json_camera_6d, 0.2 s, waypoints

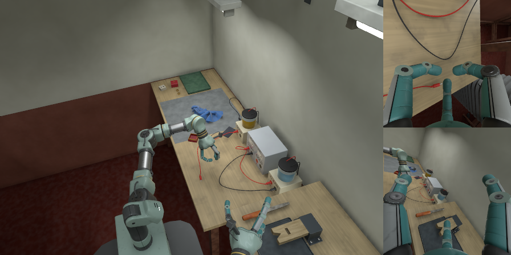R 196 271 875, 36 -59 72, 93 19 -30, 142, tips 0 -82 147, 71 41 147, -71 41 147. L 130 180 1518, 44 87 21, 50 -4 -86, 24, tips 0 20 133, 18 -10 132, -17 -10 133. Base. Camera 1285, -8 -74 -67
{"right": {"position": [0.196, 0.271, 0.875], "rotation": [-0.042, -0.783, -0.620, 0.934, 0.190, -0.303], "gripper": 0.142, "thumb": [0.000, -0.082, 0.147], "index": [0.071, 0.041, 0.147], "middle": [-0.071, 0.041, 0.147]}, "left": {"position": [0.130, 0.180, 1.518], "rotation": [0.745, -0.487, 0.455, 0.501, -0.042, -0.865], "gripper": 0.024, "thumb": [0.000, 0.020, 0.133], "index": [0.018, -0.010, 0.132], "middle": [-0.017, -0.010, 0.133]}, "base": [0.000, 0.000, 0.000]}

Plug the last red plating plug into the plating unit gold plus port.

{"right": {"position": [0.196, 0.271, 0.875], "rotation": [-0.041, -0.782, -0.622, 0.934, 0.191, -0.302], "gripper": 0.142, "thumb": [0.000, -0.082, 0.147], "index": [0.071, 0.041, 0.147], "middle": [-0.071, 0.041, 0.147]}, "left": {"position": [0.089, 0.198, 1.538], "rotation": [0.915, -0.317, 0.248, 0.289, 0.090, -0.953], "gripper": 0.024, "thumb": [0.000, 0.020, 0.133], "index": [0.018, -0.011, 0.133], "middle": [-0.018, -0.010, 0.133]}, "base": [0.000, 0.000, 0.000]}
